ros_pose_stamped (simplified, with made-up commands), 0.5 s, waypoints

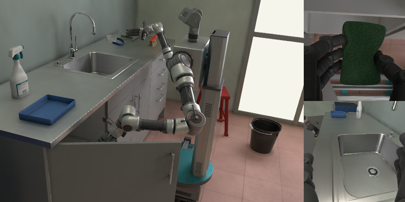R 550 -323 1087, 23 97 -7, 96 -22 15, 126, tips 0 -75 145, 23 74 147, 0 74 147, -23 74 147. L 350 607 715, 51 -3 -86, -5 -100 1, 41, tips 0 36 145, 23 -21 147, 0 -22 148, -23 -22 147. Base. Camera -254 1896 1629, 25 -87 -42, -95 -30 7
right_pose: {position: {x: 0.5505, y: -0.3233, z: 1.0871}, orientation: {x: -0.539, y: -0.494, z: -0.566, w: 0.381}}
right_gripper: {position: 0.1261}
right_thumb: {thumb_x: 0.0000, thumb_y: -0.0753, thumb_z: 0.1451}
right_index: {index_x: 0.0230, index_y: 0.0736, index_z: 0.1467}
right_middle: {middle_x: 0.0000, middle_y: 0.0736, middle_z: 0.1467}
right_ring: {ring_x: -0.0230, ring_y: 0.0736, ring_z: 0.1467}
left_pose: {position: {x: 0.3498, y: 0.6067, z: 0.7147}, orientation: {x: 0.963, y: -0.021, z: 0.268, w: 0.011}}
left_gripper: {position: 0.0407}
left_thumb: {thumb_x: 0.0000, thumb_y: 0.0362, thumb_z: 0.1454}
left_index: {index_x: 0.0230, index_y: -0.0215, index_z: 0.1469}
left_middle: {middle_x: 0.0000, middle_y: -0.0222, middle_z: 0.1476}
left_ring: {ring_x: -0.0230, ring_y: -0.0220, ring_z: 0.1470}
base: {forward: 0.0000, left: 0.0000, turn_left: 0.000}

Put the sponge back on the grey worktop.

right_pose: {position: {x: 0.5506, y: -0.3232, z: 1.0869}, orientation: {x: -0.539, y: -0.494, z: -0.566, w: 0.381}}
left_pose: {position: {x: 0.3490, y: 0.5632, z: 0.8416}, orientation: {x: 0.928, y: -0.135, z: 0.343, w: 0.048}}
left_gripper: {position: 0.0258}
left_thumb: {thumb_x: 0.0000, thumb_y: 0.0292, thumb_z: 0.1447}
left_index: {index_x: 0.0230, index_y: -0.0187, index_z: 0.1463}
left_middle: {middle_x: 0.0000, middle_y: -0.0183, middle_z: 0.1460}
left_ring: {ring_x: -0.0230, ring_y: -0.0186, ring_z: 0.1461}
base: {forward: 0.0000, left: 0.0001, turn_left: 0.000}
